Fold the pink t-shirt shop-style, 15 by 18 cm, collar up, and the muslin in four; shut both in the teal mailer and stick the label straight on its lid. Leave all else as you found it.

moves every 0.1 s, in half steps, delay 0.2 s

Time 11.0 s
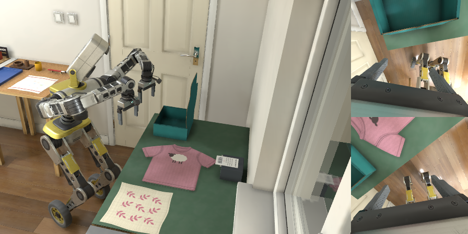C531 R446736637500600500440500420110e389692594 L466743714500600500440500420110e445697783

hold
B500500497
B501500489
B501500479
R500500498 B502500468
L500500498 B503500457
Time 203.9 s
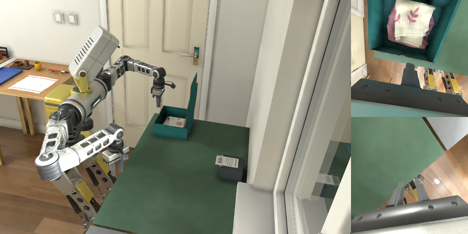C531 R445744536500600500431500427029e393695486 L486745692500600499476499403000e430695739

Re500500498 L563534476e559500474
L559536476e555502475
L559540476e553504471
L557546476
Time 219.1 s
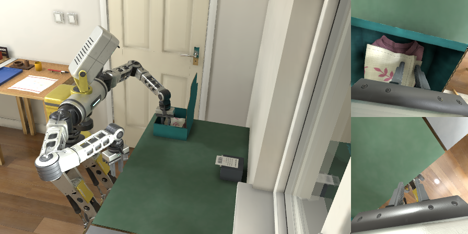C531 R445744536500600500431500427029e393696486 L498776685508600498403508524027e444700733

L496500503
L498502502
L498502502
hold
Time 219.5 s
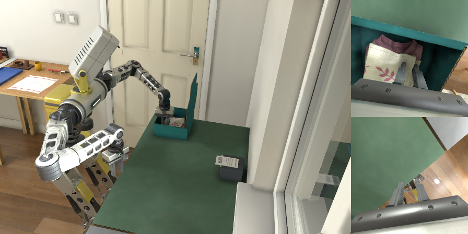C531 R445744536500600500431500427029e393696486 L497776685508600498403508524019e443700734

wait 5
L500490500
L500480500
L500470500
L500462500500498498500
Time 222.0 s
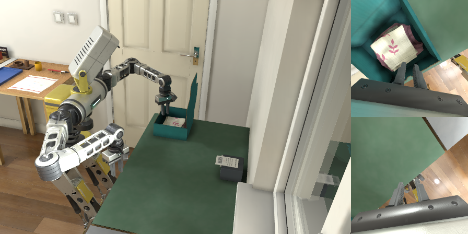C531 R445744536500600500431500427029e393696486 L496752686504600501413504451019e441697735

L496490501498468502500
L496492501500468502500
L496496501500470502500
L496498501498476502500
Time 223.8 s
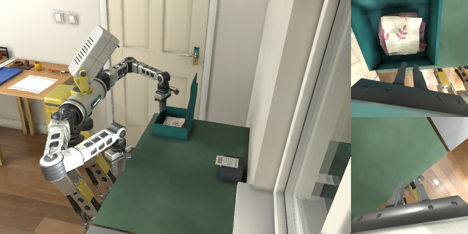C531 R447744538500600500434500425029e398696486 L491749691500600500448500415019e436696737

L498500500 B498500542
R500500500 B498500547
B498500552
B498500556
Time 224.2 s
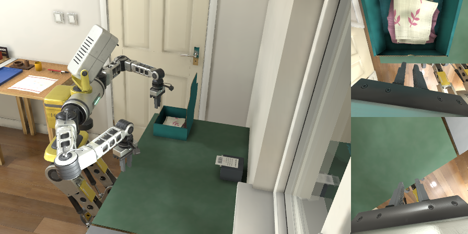C531 R455744546500600500442500418029e411696489 L481749702500600500457500410019e422696742

L498500502 B498500561
L498500502500498500500 B498500565
R500500502 B497500569
B497499572
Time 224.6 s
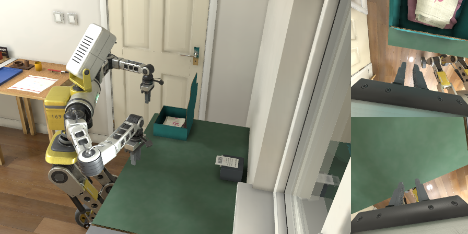C531 R465744559500600500457500410029e431696496 L465749718500600500473500404019e399696747

B497499575
B497500578
B497500580
B496500582
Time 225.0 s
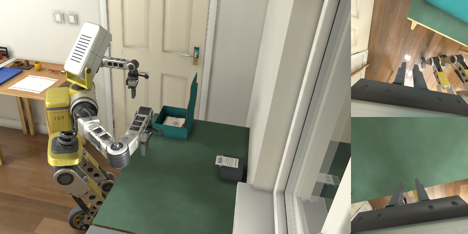C531 R474744578500600500477500403029e455696509 L440749733500600500495500400019e369696748

B496500584
B496500585
B497500586
B497499587
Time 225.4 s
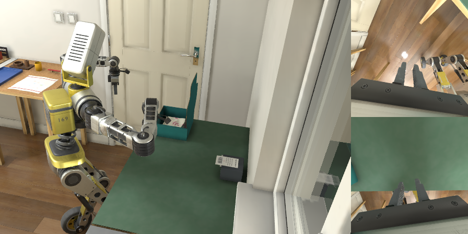C531 R479744602500600500502500400029e478696530 L408749743500600500520500402019e336696740

B497499587
B496500586
B496500585
B497500584
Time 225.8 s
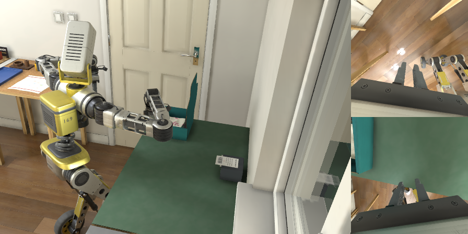C531 R479744627500600500527500404029e496696557 L374749746500600500544500410019e305696724

B497500583
B497500581
B497499579
B497499576
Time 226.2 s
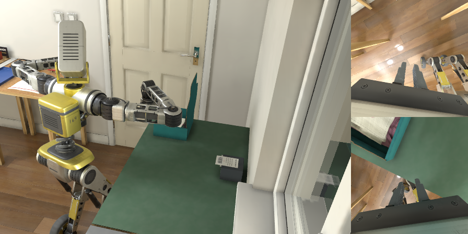C531 R471744651500600500551500414029e505696588 L340749739500600500565500424019e278696701

B497500573
B497500570
B497500566
B497500562
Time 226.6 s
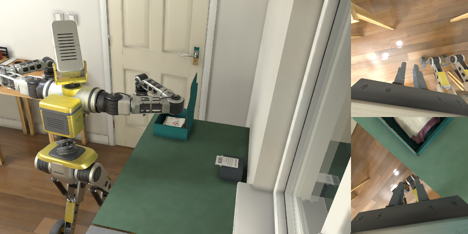C531 R460744670500600500569500428029e508696616 L312749726500600500581500441019e261696675

B498500558
B498500553
B498500548
R502500500 L502500502 B498500543
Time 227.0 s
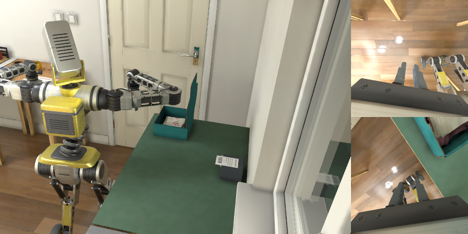C531 R447744684500600500582500442029e504696640 L291749711500600500591500458019e251696651

B499500539
B499500533
B499500527
B499500522
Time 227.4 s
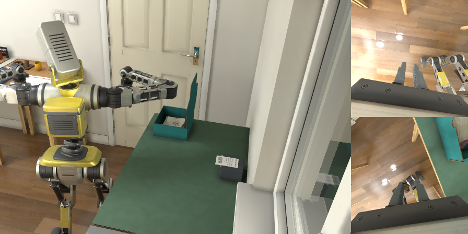C531 R437744692500600500589500453029e499696656 L279749698500600500595500470019e247696633

B499500516
R502500498 L500500502500502500500 B499500510
R502500498 B500500504
B505500501
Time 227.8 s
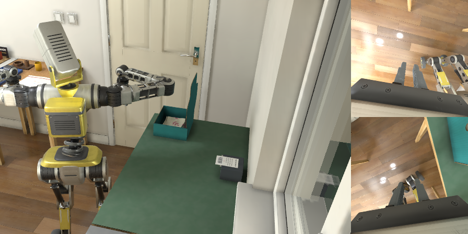C531 R431744695500600500592500460029e496696664 L273749691500600500597500477019e245696624

B515500500
B526500500
L500502502 B537500500
B546500499
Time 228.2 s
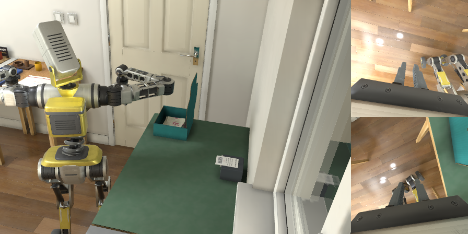C531 R431744698500600500592500460029e496696667 L272749692500600500597500477019e245696626

B554500499
B560500500
B564500500
B567500500
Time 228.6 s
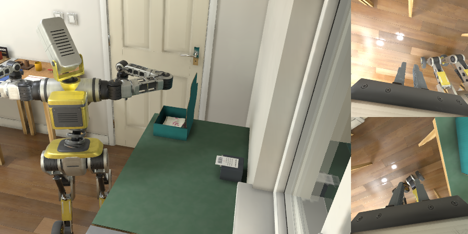C531 R429744716500600500592500460029e494696685 L271749711500600500597500476019e243696644

B568500499
B566500499
B562500499
B557500500
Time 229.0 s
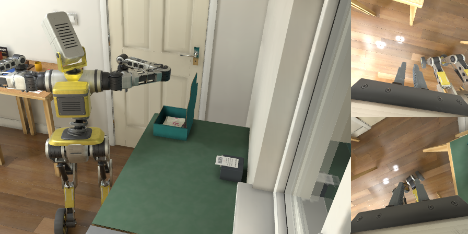C531 R426744745500600500592500460029e490696714 L267749740500600500597500476019e240696673

B550500500
B542500500
B532500500
B521500500
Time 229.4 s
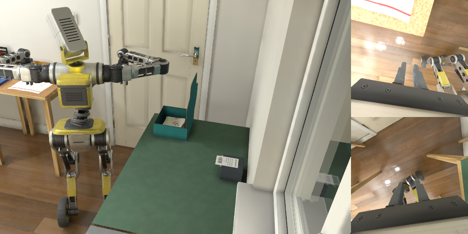C531 R423744770500600500592500460029e488696738 L265749765500600500597500476019e237696698

B510500500
B503500498
B500500494
B501500487
